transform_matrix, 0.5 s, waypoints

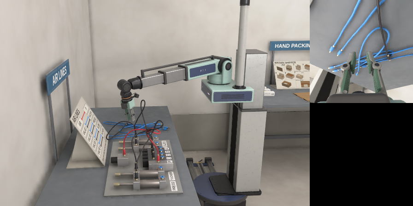R 681 285 922, -13 -17 -98, 79 -61 0, 25. Base. Camera 632 2211 1591, -5 -96 -28, -100 6 -1
matrix: 0.594 0.793 -0.135 0.681 0.775 -0.609 -0.171 0.285 -0.218 -0.003 -0.976 0.922; gripper: 0.025
base: 0.000 0.000 0.000

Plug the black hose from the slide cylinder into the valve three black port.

matrix: 0.245 0.948 -0.202 0.728 0.737 -0.318 -0.597 0.192 -0.630 -0.002 -0.776 0.894
